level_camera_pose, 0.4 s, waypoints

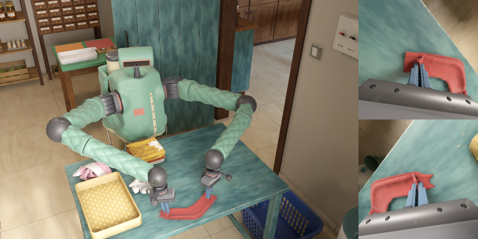R -69 1257 1184, 17 99 -1, -98 17 6, 4. L 134 1255 1278, -10 99 -13, -59 -16 -79, 3. Base. Camera 1282, 0 54 84, 100 1 0
R483814546517599499402517506004 L534814569490599487441484421003 B500500500

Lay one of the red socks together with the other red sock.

R481815546517598499402517506025 L534814571490598486441483421027
